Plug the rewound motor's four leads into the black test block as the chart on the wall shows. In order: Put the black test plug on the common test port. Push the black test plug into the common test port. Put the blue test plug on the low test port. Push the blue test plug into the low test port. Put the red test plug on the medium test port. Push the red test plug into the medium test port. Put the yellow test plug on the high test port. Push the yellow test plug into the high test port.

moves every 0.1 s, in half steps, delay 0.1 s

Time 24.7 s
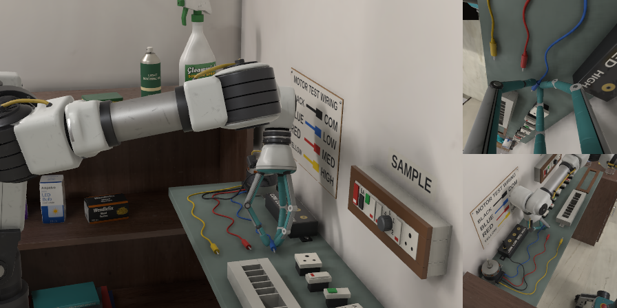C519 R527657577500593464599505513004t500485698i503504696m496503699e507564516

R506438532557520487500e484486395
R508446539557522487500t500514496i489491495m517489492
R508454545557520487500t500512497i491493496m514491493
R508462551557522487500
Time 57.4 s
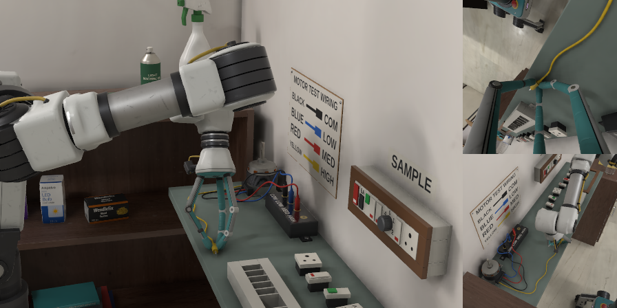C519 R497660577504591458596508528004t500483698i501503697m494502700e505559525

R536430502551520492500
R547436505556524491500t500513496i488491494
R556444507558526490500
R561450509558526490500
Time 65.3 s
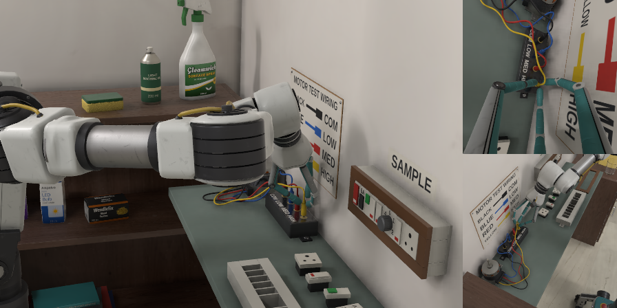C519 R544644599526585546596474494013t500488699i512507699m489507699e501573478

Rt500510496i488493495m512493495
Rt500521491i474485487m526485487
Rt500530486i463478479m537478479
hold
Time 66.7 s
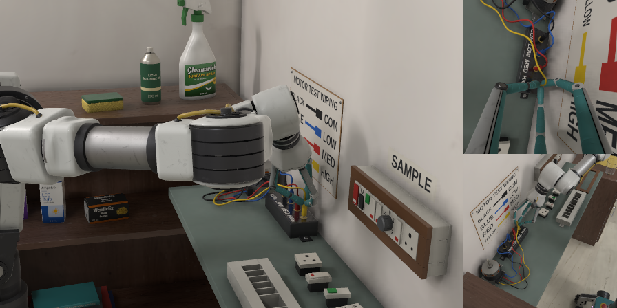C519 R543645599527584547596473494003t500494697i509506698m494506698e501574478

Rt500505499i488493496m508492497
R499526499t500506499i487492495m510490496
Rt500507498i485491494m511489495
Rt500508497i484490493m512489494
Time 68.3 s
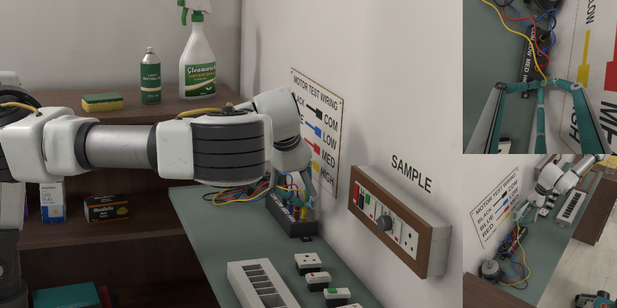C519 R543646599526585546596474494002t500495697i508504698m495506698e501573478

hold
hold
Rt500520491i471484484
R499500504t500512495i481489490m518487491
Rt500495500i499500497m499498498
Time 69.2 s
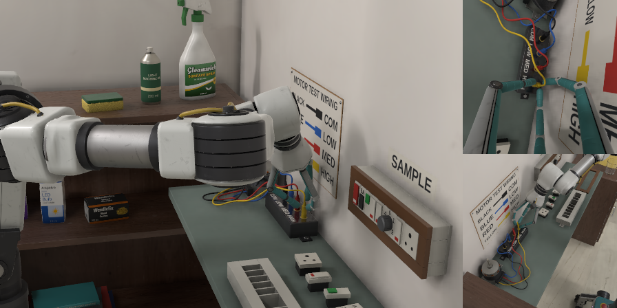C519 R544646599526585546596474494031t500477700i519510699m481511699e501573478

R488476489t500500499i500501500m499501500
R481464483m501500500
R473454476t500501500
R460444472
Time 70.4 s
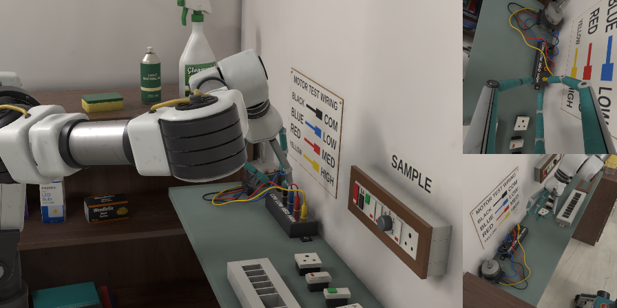C519 R526626588526585546596473494037t500475700i521513700m478513700e492565465

hold
hold
hold
hold
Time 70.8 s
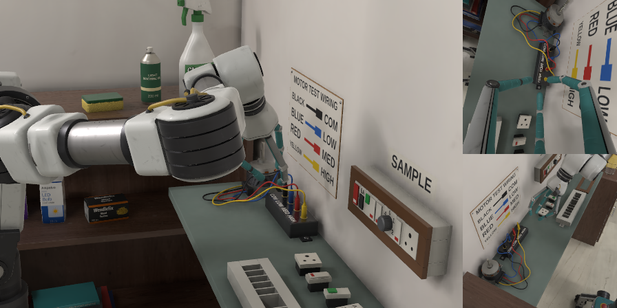C519 R525625588526585546596474494037t500475700i521513700m478513700e492565465

hold
hold
hold
hold
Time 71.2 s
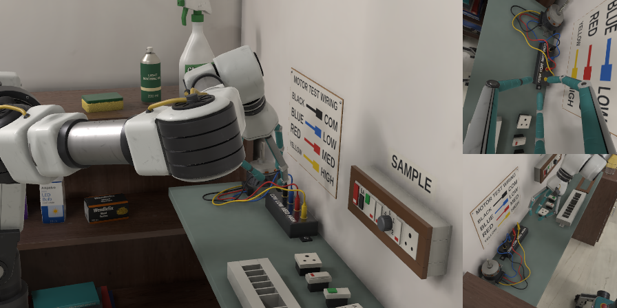C519 R525625588526585546596474494037t500475700i521513700m478513700e492565465

hold
hold
hold
hold
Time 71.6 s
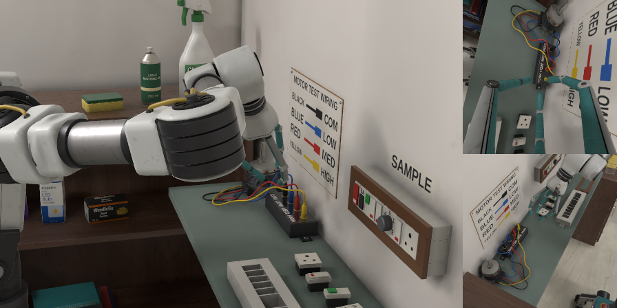C519 R525625588526585546596474494037t500475700i521513700m478513700e492565465

done
